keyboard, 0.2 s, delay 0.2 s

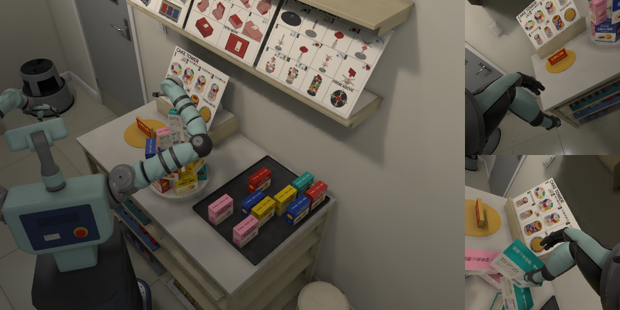R -226 1066 1425, 1 100 1, 19 -2 98, 60, tips 13 3 105, 18 76 106, 3 76 106. L -832 1163 1429, 15 98 -11, -60 0 -80, 61, tips 12 -3 104, 18 -76 105, 3 -76 105. Base. Camera 1417, 1 69 72, 100 -1 0

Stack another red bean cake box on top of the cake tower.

R> d1 s1 L> d1 r1 s1 B -24 -12 0.5
